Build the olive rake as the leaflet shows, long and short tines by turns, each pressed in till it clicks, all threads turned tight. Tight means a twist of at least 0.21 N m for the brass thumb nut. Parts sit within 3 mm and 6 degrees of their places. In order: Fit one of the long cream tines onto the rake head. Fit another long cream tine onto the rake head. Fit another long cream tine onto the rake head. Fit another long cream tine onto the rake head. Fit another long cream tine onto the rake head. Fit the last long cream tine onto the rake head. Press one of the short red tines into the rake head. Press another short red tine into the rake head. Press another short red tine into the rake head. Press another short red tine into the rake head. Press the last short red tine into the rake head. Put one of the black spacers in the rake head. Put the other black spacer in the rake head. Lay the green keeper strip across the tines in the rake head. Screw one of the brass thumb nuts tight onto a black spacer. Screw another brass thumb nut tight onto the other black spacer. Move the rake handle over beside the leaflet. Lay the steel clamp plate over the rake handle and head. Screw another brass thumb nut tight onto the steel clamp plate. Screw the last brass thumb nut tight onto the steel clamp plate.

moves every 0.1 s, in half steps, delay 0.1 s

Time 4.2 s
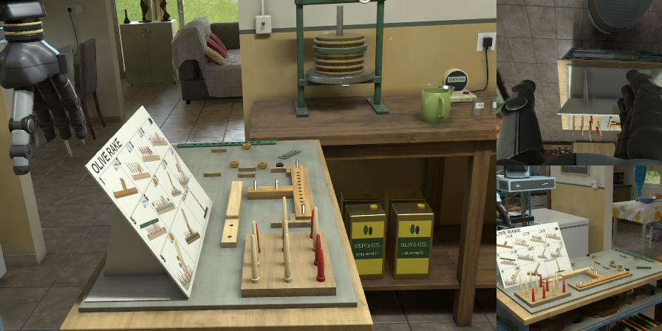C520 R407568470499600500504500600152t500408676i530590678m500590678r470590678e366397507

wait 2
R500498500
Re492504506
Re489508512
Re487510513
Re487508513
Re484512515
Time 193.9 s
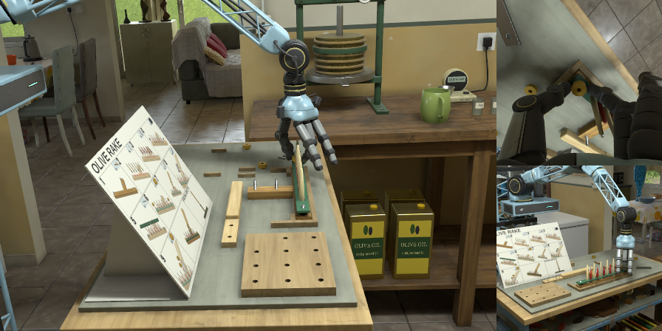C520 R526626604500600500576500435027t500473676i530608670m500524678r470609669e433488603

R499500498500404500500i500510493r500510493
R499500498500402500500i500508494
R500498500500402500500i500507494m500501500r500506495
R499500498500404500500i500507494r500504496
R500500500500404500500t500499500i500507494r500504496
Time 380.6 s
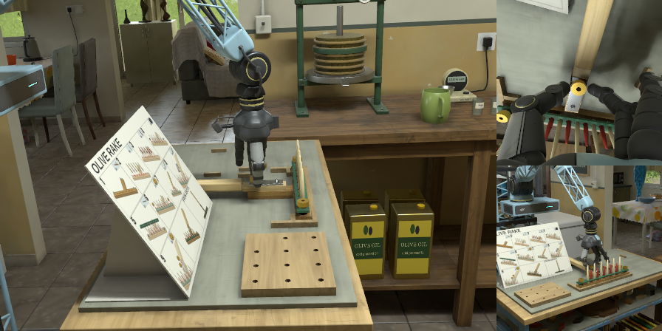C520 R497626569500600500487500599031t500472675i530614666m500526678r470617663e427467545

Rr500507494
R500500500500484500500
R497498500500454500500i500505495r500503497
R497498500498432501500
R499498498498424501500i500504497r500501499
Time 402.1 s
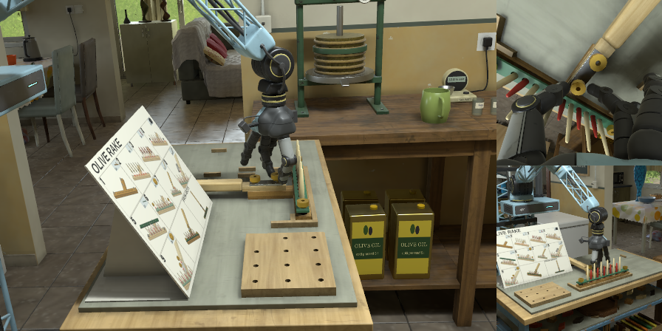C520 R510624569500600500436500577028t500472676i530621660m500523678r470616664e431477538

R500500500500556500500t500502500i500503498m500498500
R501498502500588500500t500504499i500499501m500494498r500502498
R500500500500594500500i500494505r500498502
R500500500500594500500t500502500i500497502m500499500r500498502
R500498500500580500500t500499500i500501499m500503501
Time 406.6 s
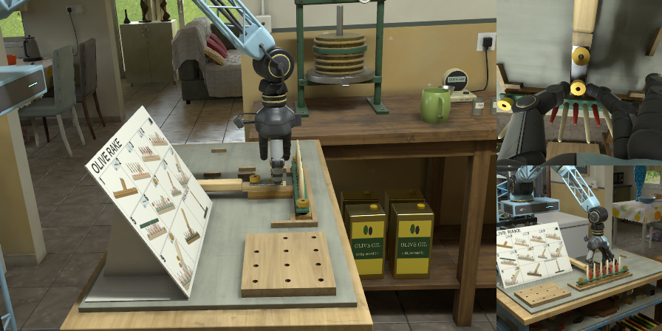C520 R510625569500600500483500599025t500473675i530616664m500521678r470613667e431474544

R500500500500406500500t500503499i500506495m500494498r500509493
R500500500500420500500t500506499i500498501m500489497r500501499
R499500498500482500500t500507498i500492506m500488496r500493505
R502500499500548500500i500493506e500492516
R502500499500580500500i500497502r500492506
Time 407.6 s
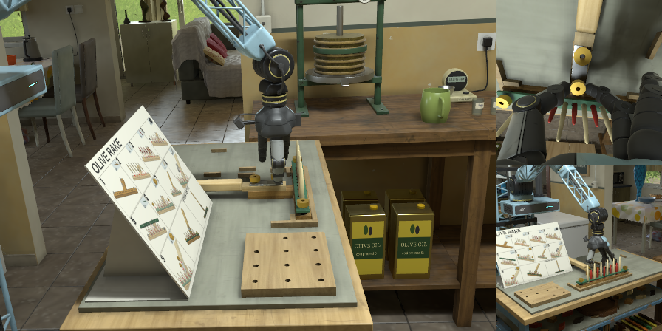C520 R510625569500600500507500600024t500473675i530612668m500520677r470615665e431473548

Rt500499500m500501500r500500499
Rr500500499
R500500500500494500500
R499500498500464500500r500501499
R499500498500432500500r500504497
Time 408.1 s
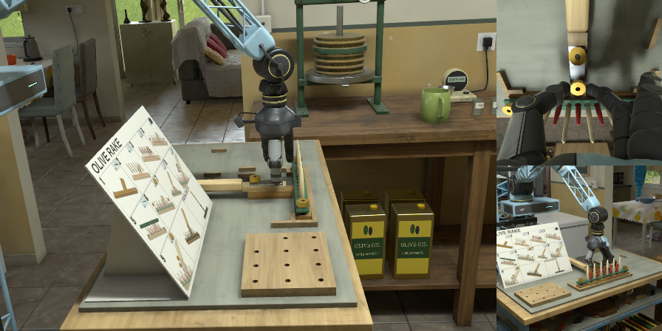C520 R510625569500600500505500600026t500472675i530610669m500522678r470606671e431474546

R500500497500418500500
R500500497500416500500t500500501i500515488m500500501r500519485
R499500498500416500500t500503501m500501501
R499500498500428500500t500502500i500512490m500496499r500516487
R500500500500492500500t500504499i500502498m500491497r500506495
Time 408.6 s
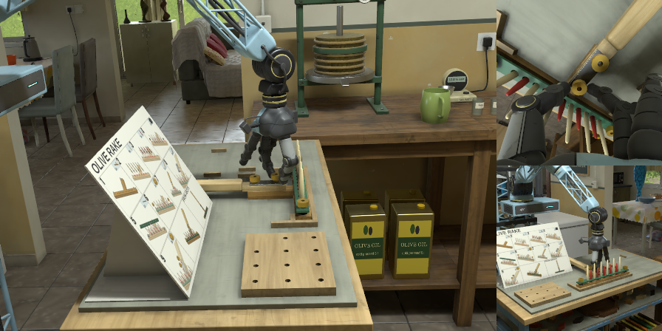C520 R510625569499600500435500576027t500473676i530622660m500523679r470617664e431478536

R501500502499558498500t500507497i500493505m500486495r500498501
R501498502499588498500t500501500i500502498m500499500r500503497
R503498500502594499500t500498501m500504501
R502498499502594499500t500496501m500506501r500508494
R500498500500580500500m500505500
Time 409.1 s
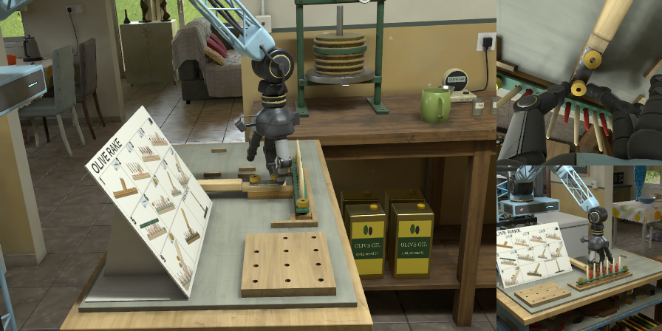C520 R510625569500600500486500599026t500474676i530623658m500523678r470615665e431474546

R500498500500516500500t500498500r500506495
R500500500500446500500m500500499r500505496
R498502497498412501500m500499500r500505496
R497500500498406501500t500502500m500498500r500505495
R500498500500406500500t500501500m500499500
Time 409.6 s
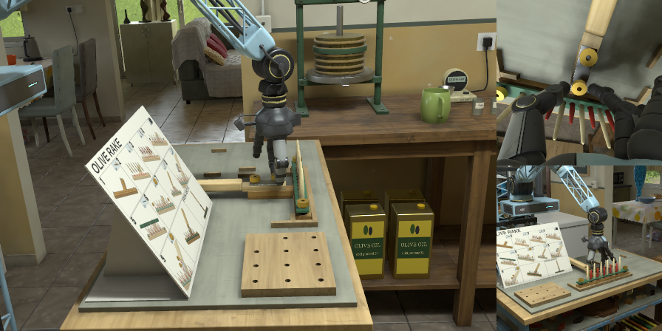C520 R510625568500600500466500594031t500472676i530625657m500526678r470622660e431475541

R502500499500420500500t500504499i500498502m500495499r500501498
R499502498500486500500t500502500i500501500m500499500r500504496
R500500503500556500500m500498500
R501498504500588500500t500503499i500498502m500495498r500504496
R500500500502594499500t500505499i500496503m500492498r500504496
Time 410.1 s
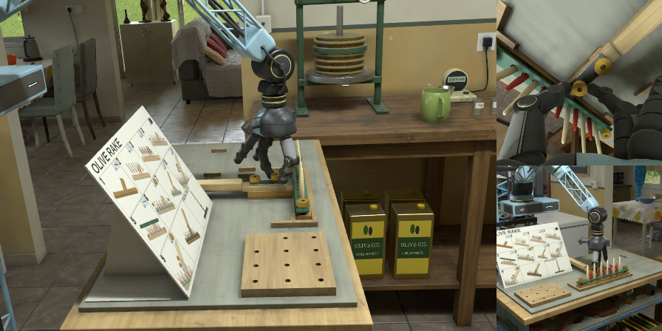C520 R510625569500600500453500588027t500474676i530625657m500524678r470619662e431475542

R502500499502594499500t500503499i500498502m500495499r500505496
R500498500500580500500t500499500i500501499m500501500r500505496
R500500500500514500500t500497500i500503497m500504501r500508493e500500500
R500500500500444500500r500504496
R498500497500412500500i500503497
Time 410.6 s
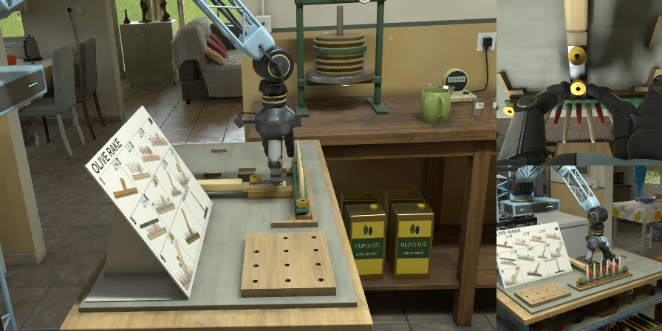C520 R510625569500600500500500600027t500473676i530622659m500523678r470624658e431474545

R499500498498406501500t500501500i500504497m500499500
R498500501498406501500
R500500500500420500500t500504499i500501499m500493498r500497503
R500500500502486499500t500502500i500501499m500498500r500501500
R501498502502556499500m500497499r500500501
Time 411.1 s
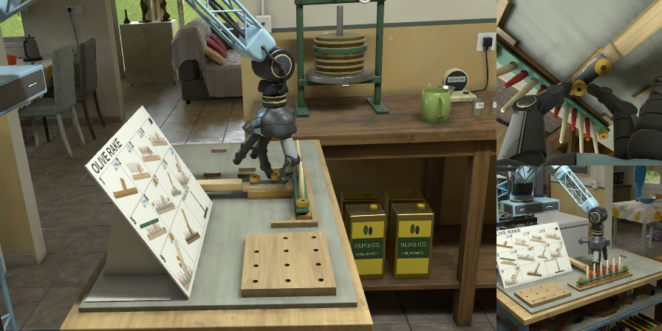C520 R510625569500600500430500571025t500474675i530624658m500523678r470624658e431477536

R501498502500588500500t500503499i500497503m500493498r500497502
R500500500500594500500t500504499i500496504m500493498
R500500500500594500500t500502499i500499501m500499500r500501500
R500498500500580500500t500499500i500501499m500503501r500503498
R500498500500514500500i500503497
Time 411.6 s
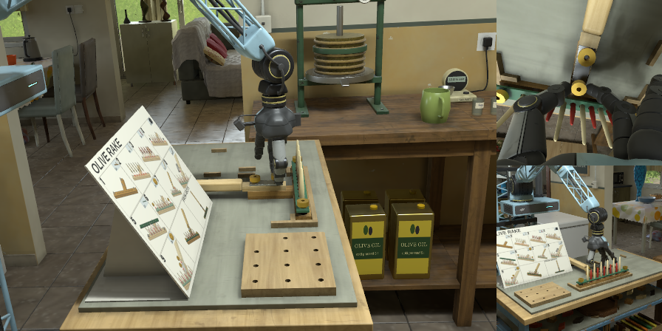C520 R510625569500600500503500600023t500475675i530621660m500521677r470622659e431473547

R499500498500444500500m500503500
R498502497500412500500
R500500500500406500500t500501500i500504496m500499500r500500499
R500500503500408500500i500504496m500497500
R500500500500422500500t500504499i500502498m500493498r500498501
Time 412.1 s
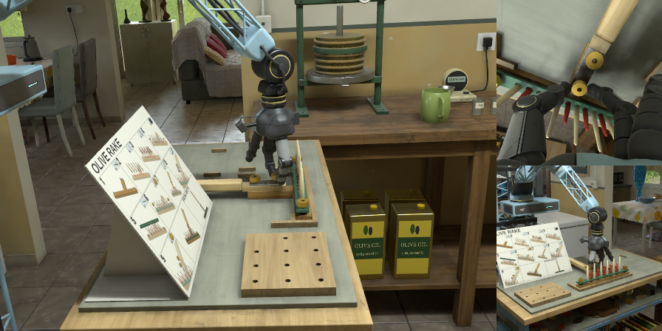C520 R510625569500600500449500586027t500474676i530620661m500524678r470623658e431477538

R499500498500486500500t500502500i500504496m500499500r500503497
R500500500500554500500i500504496m500497499r500504496
R501498502500588500500t500504499i500502498m500492498r500502498
R501500502500594500500i500500501r500500501
R500500500500592500500t500502499i500501500m500498499r500501500
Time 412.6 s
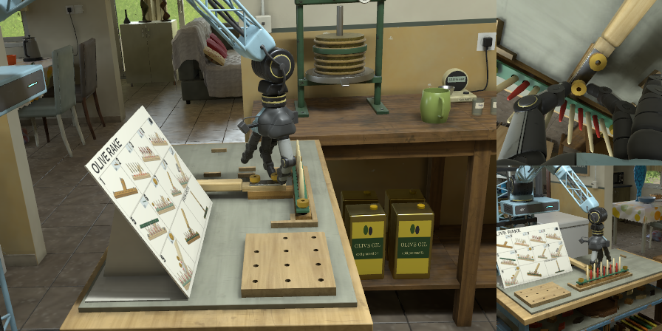C520 R510625569500600500470500595024t500475676i530618663m500522678r470618663e431475543

R500498500500580500500t500500499m500502500
R500500500500516500500t500499500
R499500498500446500500m500502500
R498500497500412500500m500502500
R499500498500406500500t500501500i500506495m500499500r500506494
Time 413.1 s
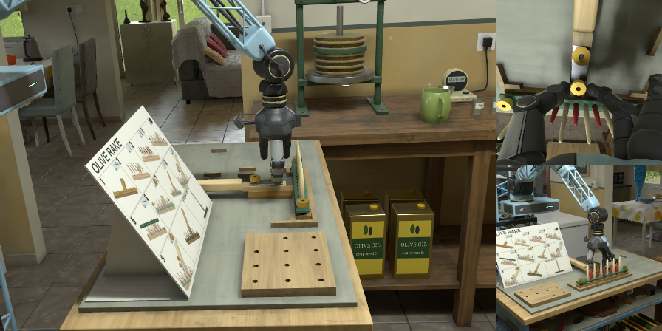C520 R510625569500600500483500599027t500473676i530619662m500524678r470618663e431475543

R498500501500406500500
R500500500500420500500t500504499i500502499m500494498r500504496
R500500500500486500500t500499500i500502498m500501500r500505495
R501500502500554500500t500502499i500499500m500496499r500505496e501492520
R501498502500588500500t500504499i500497502m500492498r500502498
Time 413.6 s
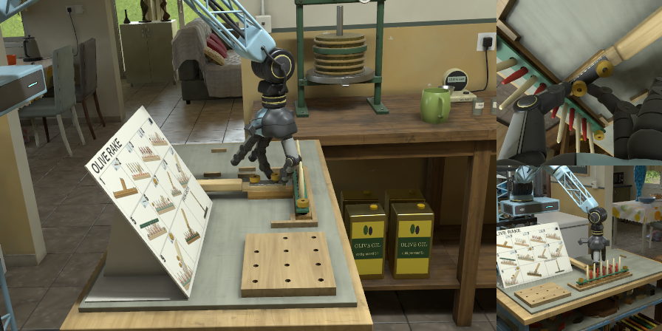C520 R510625569500600500439500579026t500474675i530622659m500524677r470619662e431477538

R500498500500594500500i500498502r500499501
R500500500500594500500t500502500i500502498m500499500r500499501
R500500500500580500500t500499500i500506495m500503500
R500498500500514500500t500498500i500505496
R499500498500444500500m500503500
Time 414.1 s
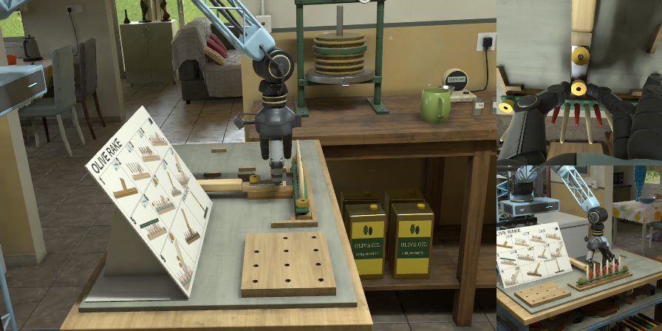C520 R510625569500600500511500599025t500474675i530619662m500522677r470619662e431474547

R499500498500412500500
R499500498500406500500t500501500i500503497m500500501r500506495
R500500500500408500500t500500501
R500500500500420500500t500503499i500501499m500495499r500503497
R500500500500482500500t500507498i500493505m500490497r500497502
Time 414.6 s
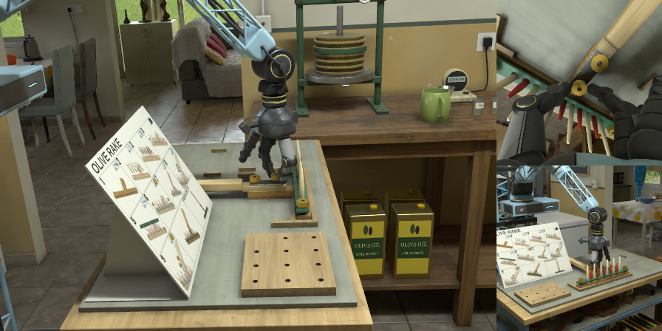C520 R510625569500600500436500577027t500474676i530624658m500524678r470622659e431478536

R500500500500548500500t500508498m500489496r500492506
R501498502499580498500i500492506m500490497r500492506
R501498502500586500500t500504499m500493498r500498502
R501500502500586500500t500501499i500501499m500498499r500505496
R503500500500578500500t500500499i500504497m500501500r500509494
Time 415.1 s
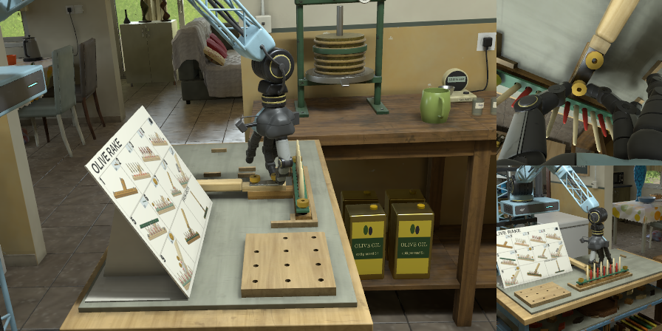C520 R510625569500600500480500598022t500476675i530615664m500521677r470609669e431475544

R501498502500548500500t500499500m500501500
Rt500499500i500503498m500501500
Rm500501500r500502499
Rr500501499
hold
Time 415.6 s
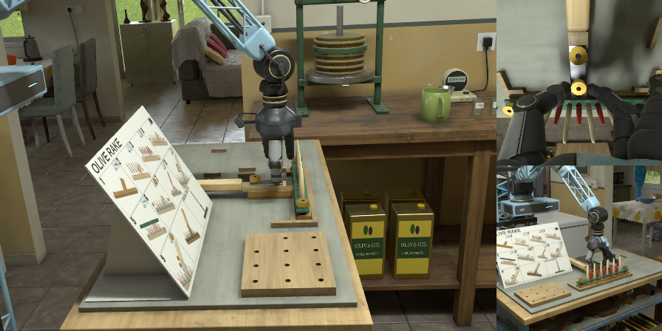C520 R510625569500600500510500600026t500474675i530620661m500523677r470618663e431474547

hold
R499500498500466500500t500501499
R497500500500430500500
R499500498500416500500
R500498500500416500500t500498501i500505496m500500501r500512490
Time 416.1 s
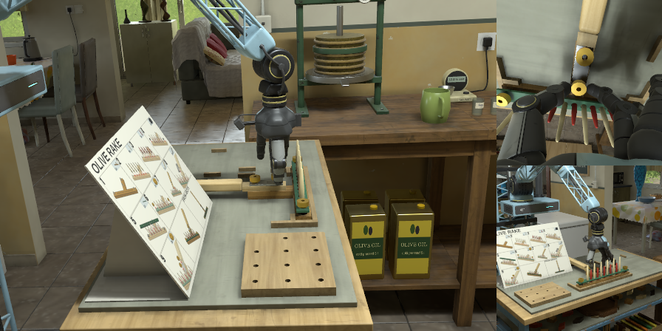C520 R510625569500600500476500597026t500474675i530620661m500523677r470612667e431475542

R500500500500416500500t500499501i500504497m500499500
R500500500500428500500t500502500i500500501m500494499r500509492
R500500500500492500500t500506499i500493506m500489497r500500499
R501498502500558500500t500507498i500491507m500489496r500494504
R501498502500588500500t500506498i500490507m500489496r500494505
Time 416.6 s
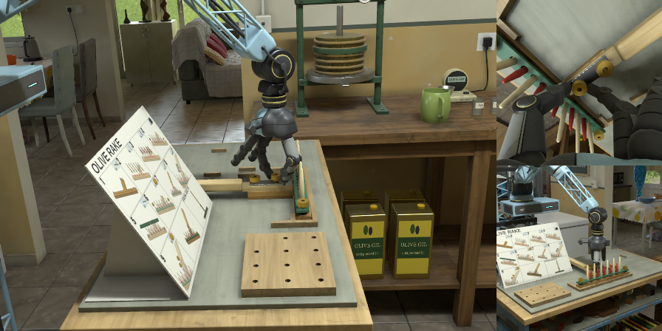C520 R510625569500600500439500579023t500475675i530619662m500522678r470616664e431477539

R503498500502594499500t500505499i500496503m500492498r500498501e502484534
R502498499502594499500t500502500i500505497m500498500r500504497
R502498499500580500500t500499500i500509493m500501500r500506495
R501498502498514501500i500509493
R500500500499444498500t500499500i500505496m500501500
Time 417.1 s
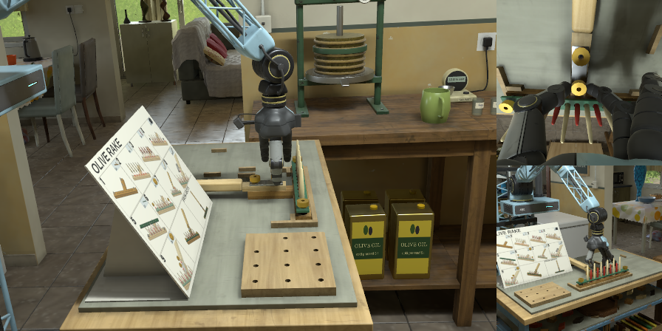C520 R510625569500600500511500599025t500474675i530615665m500522678r470610669e431474546

R498502497500412500500
R499500498500408500500t500499501i500507494m500500501r500514488
R500500500500408500500t500502500i500505495m500496499r500514489
R497500500500420500500t500505499i500499500m500491497r500510492
R499500498500484500500t500507498i500492506m500488496r500500499
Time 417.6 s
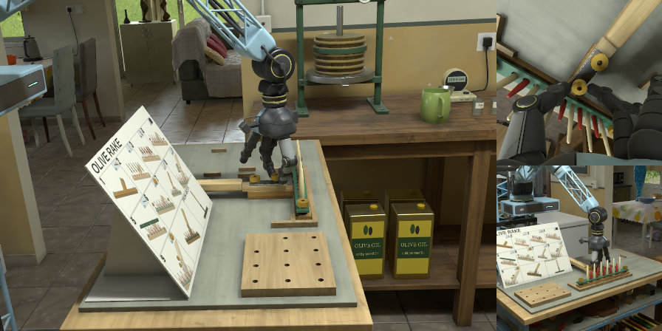C520 R510625569500600500436500577026t500474676i530622659m500523678r470618663e431478536

R503500500500554500500r500493506
R501500502500588500500t500506498i500492506m500488496r500492506
R501498502500594500500t500504499m500491498r500495503
R503498500500596500500t500502499i500501499m500498499r500501499
R503498500500582500500t500499500i500505497m500501500r500505496
